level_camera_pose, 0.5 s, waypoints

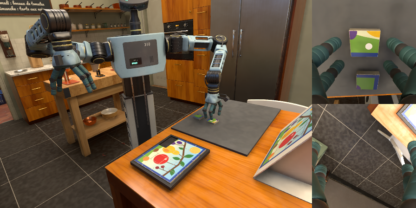R -307 160 626, 0 100 1, 100 0 -7, 112, tips 19 -66 131, 19 66 131, -19 66 131, -19 -66 131. L 285 466 957, 0 100 0, -75 0 -66, 58, tips 19 37 131, 19 -38 131, -19 -38 131, -19 37 131. Base. Camera 526, -3 36 93, 100 9 0
R423540406500600501600500493112t500500500i500500500m500500500r500500500 L571616489500600500425500434058t500500500i500500500m500500500r500500500 B500500500

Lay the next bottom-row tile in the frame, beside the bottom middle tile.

L571624489501600500425500434050t500495500i500506500m500506500r500494500
